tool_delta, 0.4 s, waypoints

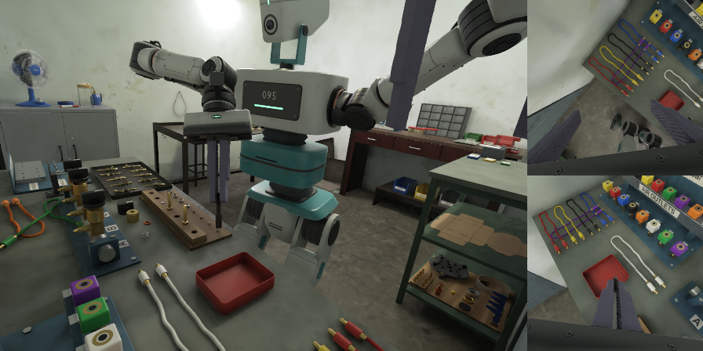R -69 205 468, 11 83 -55, -99 13 1, 6. L 207 20 278, 0 100 0, -100 0 0, 128. Base. Camera 1195, 2 32 95, 100 -8 0

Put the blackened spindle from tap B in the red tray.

R505456571503521473494 L500500500 B500500500
